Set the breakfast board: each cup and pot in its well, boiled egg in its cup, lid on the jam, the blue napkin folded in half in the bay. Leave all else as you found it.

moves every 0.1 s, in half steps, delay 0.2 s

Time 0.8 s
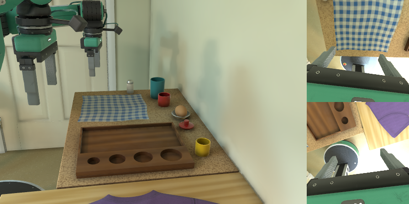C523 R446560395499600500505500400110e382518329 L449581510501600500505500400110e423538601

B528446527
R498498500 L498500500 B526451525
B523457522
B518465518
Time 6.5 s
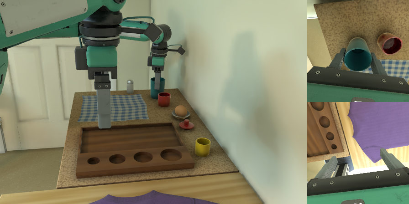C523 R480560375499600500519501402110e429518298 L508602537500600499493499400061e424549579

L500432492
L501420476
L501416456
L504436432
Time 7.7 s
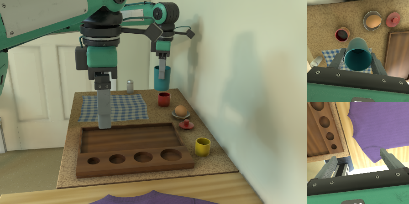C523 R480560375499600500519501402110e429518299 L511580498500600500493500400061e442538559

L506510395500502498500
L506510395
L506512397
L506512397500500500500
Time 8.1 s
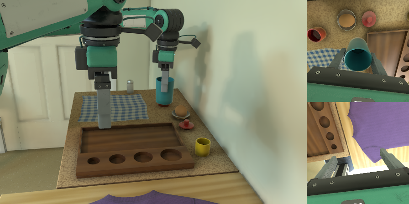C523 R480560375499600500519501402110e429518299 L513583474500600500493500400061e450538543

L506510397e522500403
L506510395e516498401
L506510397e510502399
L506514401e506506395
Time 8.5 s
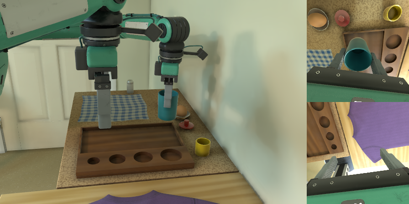C523 R480560375499600500519501402110e429518299 L515586451499600500493500400061e456540523

L507516409
L503518422
L500522440
L500522462
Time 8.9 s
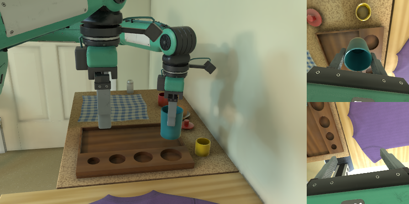C523 R480560375499600500519501402110e429518299 L517589428499600500493500400061e457540500

L499518482
L498510496
L498502502
hold
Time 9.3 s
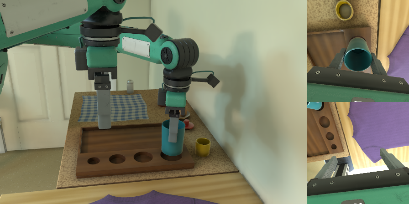C523 R480560375499600500519501402110e429518299 L517594419500600500493500400061e456543489

hold
L496506502
L494516502500498500500
L496520502
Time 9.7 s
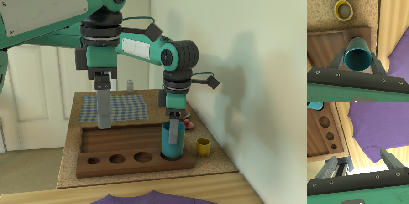C523 R480560375499600500519501402110e429518299 L517595418500600500493500400061e456543489

L498518502
L498514502
L496510502
hold
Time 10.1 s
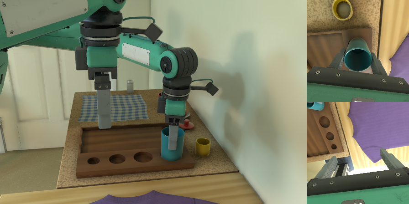C523 R480560375499600500519501402110e429518299 L517600419500600500493500400061e456546489

hold
hold
L498498502500500500500
hold
hold
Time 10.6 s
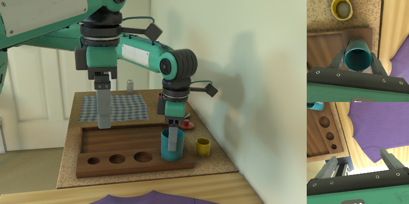C523 R480560375499600500519501402110e429518299 L517600419500600500493500400061e456547490

hold
L496498502500500500513
hold
hold
hold
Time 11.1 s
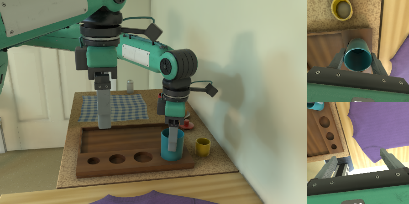C523 R480560375499600500519501402110e429518299 L517600419500600500493500400073e456547490

L498490502
L498474502
L496454508
L495434520500502500500
L496426542500504500500
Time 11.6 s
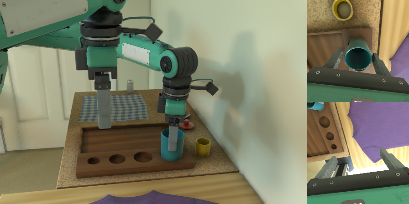C523 R480560375499600500519501402110e429518299 L517598419500600500493500400074e456546490

L494438574500506500500e508470566
L494460603500508500500e505478594
L495486615500510500500
L493506617500510502500
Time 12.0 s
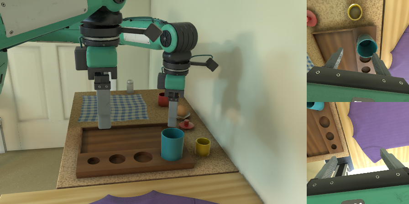C523 R480560375499600501519501402110e429518299 L517584428500600500491500400074e457539500

L493516619500508502500
L493516617500508500497
L493516619500510500497e477512593
L493516619500510500500e473504588
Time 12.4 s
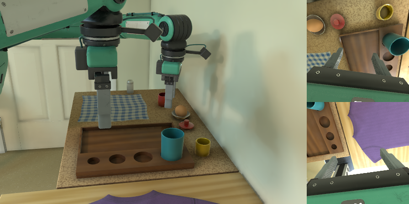C523 R480560375499600501519501402110e429518299 L516584454500600500484500401074e456540524

L493516619500508502500
L493516617500508502500
L495516615500510500500
L495518613500508500500
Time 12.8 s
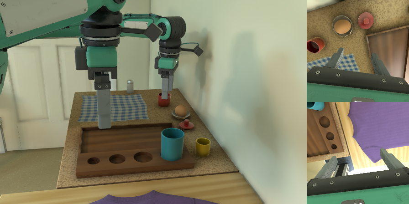C523 R480560375499600501519501402110e429518298 L515588480500600500477500403071e449542546

L492518603502508500500e465508556
L493518587502506500500e471506544
L496522572500506500500e476510533
L497524554e485510521
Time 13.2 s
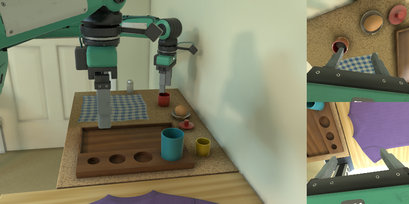C523 R480560375499600500519501402110e429518298 L514592504500600500470500405071e440545561

L496522532
L495518516
hold
hold
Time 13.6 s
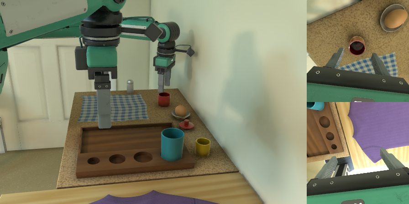C523 R480560375499600500519501402110e429518298 L514598516500600500468500405071e436547568

L498498500500502500500
hold
hold
L502512498
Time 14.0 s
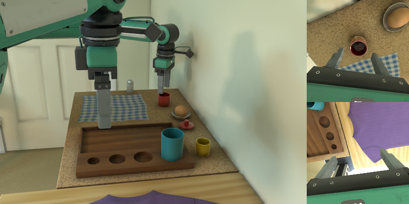C523 R480560375499600500519501402110e429518298 L514599517500600500467500406071e435548568

L504526496500498500500
L502536496
L500538500
L500530502500500498500
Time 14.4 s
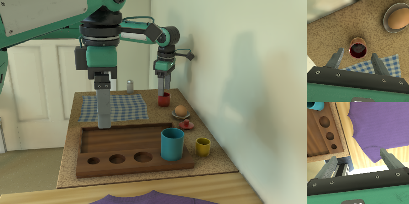C523 R480560375499600500519501402110e429518298 L514602516499600500467500405071e436549567

L498520502
L496510500
hold
hold
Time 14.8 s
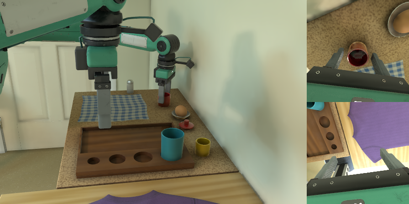C523 R480560375499600500519501402110e429518298 L515609516500600500468500405071e436553567

L498498502500500500469
hold
hold
hold
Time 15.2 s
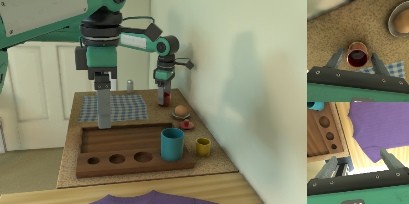C523 R480560375499600500519501402110e429518298 L515609516500600500468500405070e436553567

hold
hold
L497482490
L495466476
L491456452
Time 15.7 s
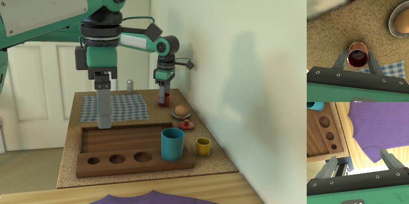C523 R480560375499600500519501402110e429518298 L515609516500600500468500405049e436553567

L486456427e528480466
L482460401e531482456
L481464387e537486444
L481468383e538488436
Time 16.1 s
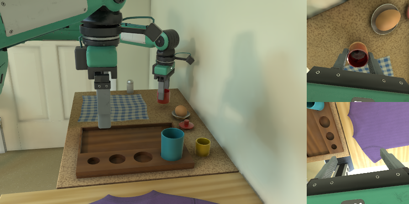C523 R480560375499600500519501402110e429518298 L513602506500600500468500405049e439550563

L479470383e538486432
L479468385
L479468383
L479468383
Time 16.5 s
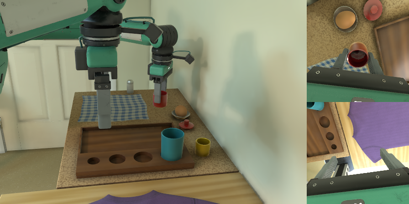C523 R480560375499600500519501402110e429518298 L509595480500600501468501405049e447546550

L479470383
L479470383e525482408
L479472385e519482407
L479478383e514488399
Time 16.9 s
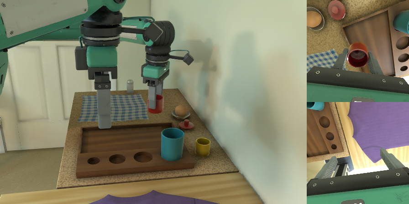C523 R480560375499600500519501402110e429518299 L505588453500600501468501405049e454543531

L479492387498500500500e508496401
L480522401e505510414
L484552425e500524432
L491562456
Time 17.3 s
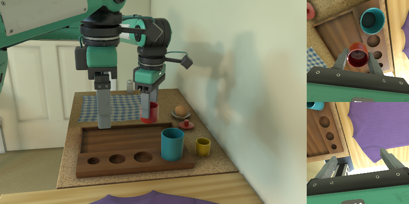C523 R480560375499600500519501402110e429517298 L500584427499600500468500405049e457540509

L495558480
L496546494
L496530500
L498516502
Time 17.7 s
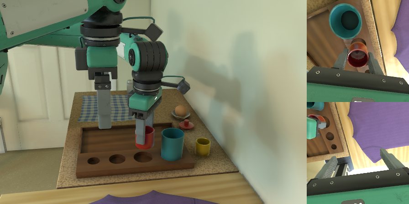C523 R480560375499600501519501402110e429518299 L498597415499600500468500405049e457546499

hold
hold
hold
hold
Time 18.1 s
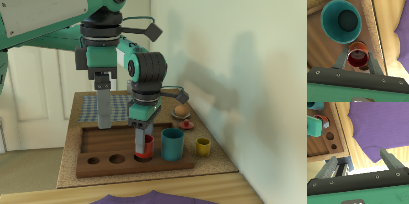C523 R480560375499600500519501402110e429518299 L498602415500600500468500405049e457549499

hold
L498496504
hold
L496496502
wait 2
L498508500
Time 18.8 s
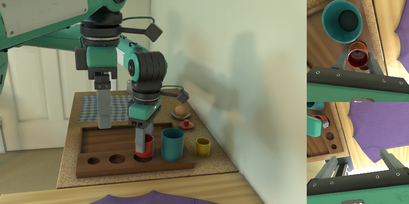C523 R480560375499600500519501402110e429518299 L498602416500600500468500405049e457549500

L496520500
L496524500
L496520502
L496514502
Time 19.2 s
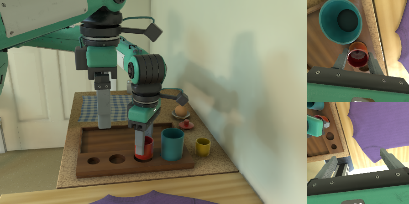C523 R480560375499600500519501402110e429518299 L498604415500600500468500405049e457550499

L498508502
hold
hold
hold
